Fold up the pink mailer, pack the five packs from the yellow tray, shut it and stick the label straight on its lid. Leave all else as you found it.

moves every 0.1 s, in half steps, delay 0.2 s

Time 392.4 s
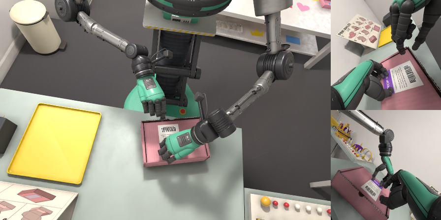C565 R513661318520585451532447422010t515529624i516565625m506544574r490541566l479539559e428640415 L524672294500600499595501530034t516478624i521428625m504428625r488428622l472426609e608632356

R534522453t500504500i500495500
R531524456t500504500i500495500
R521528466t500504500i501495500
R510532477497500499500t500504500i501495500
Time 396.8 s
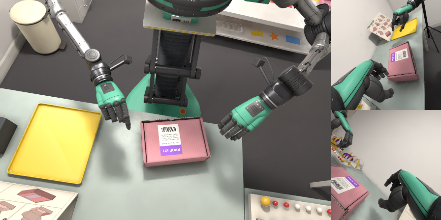C565 R485652308533570437533429438025t515519624i515574626m507544574r490540566l479539560e411620419 L568650308493600495584509554041t515481624i522426626m504425625r488425622l472423609e648614384

hold
hold
hold
hold
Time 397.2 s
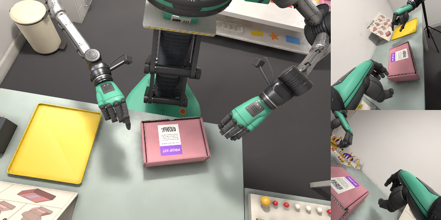C565 R485652308533570437533429438025t515519624i515574626m507544574r490540566l479539560e411620419 L568650308493600495584509554041t515481624i522426626m504425625r488425622l472423609e648614384

done
